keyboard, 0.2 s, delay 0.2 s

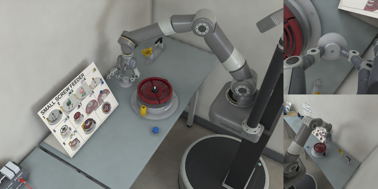R -86 1288 1306, -5 100 3, -97 -6 23, 35, tips 0 -26 176, 30 105 171, 0 33 178, -30 106 172. Base. Camera 1415, 0 74 68, 100 0 0

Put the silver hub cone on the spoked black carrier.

> d47 r13 s19 e2 x15
